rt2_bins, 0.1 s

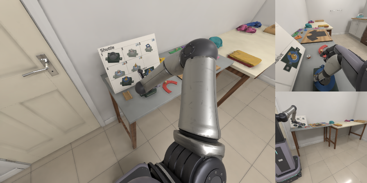R 497 -402 897, 70 -35 -62, -45 -89 0, 44, tips -4 -4 101, 11 68 105, 5 36 63, -8 34 56. Base. Camera 114 -37 1395, 55 -35 -76, -53 -85 0

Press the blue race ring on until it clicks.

0 133 115 125 128 133 153 168 129 130 129 128 128 128 128 128 128 128 128 128 128 128 128
